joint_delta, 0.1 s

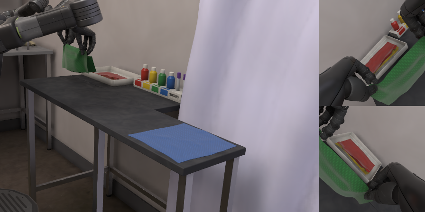R joints 124 41 -99 123 69 -72 74, 478 -88 176, 10 0 -100, 97 23 9, 0, tips 16 38 127, 23 53 127, 3 52 128, -13 47 122, -28 49 109. L joints 97 37 -66 122 61 -95 63, 478 89 190, 10 0 -100, -97 24 -10, 2, tips 14 -43 124, 22 -55 126, 4 -65 124, -13 -55 121, -28 -56 110. Torso joints 192. Base. Camera -402 -1603 445, 64 71 -28, 76 -65 7

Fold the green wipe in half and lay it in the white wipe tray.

R500503500501500501499500t501523493i498487496m501491495r500501500l500500500 L501497499499500499501499t503488495i499511496m500499500r500499500l500500500 B502529500
